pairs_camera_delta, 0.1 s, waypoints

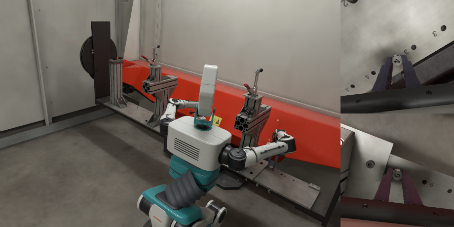R 704 369 1776, -7 91 41, 86 26 -43, 23. L 233 165 2152, -6 91 41, -37 -40 84, 23. Base. Camera 1043, 7 -91 -41

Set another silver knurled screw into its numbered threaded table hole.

R: position x=-1 y=+2 z=-2 rotation rx=-3.2 ry=+37.9 rz=+17.4 grip=-9 | L: position x=-3 y=+1 z=-2 rotation rx=-3.0 ry=+37.9 rz=+17.5 grip=-10 | base forward=-1 left=+0 turn_left=+0.0
